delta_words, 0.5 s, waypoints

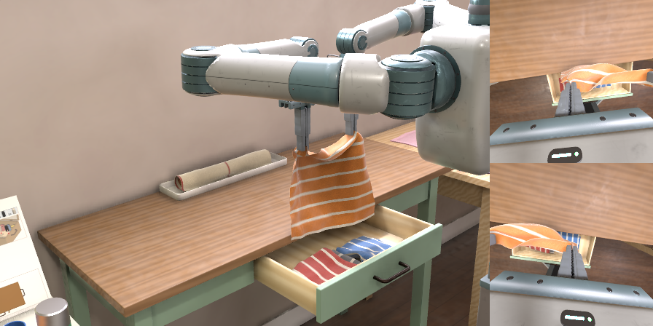R 292 511 1637, 1 100 -1, 77 0 63, 2. L 138 510 1513, 0 100 -1, 78 0 63, 3. Base. Camera 1622, -1 34 94, 100 4 0

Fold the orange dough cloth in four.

R left 48 down 35 away 60 tipaway 0 close 1 L left 48 down 35 away 60 tipaway 0 close 1 B500500500
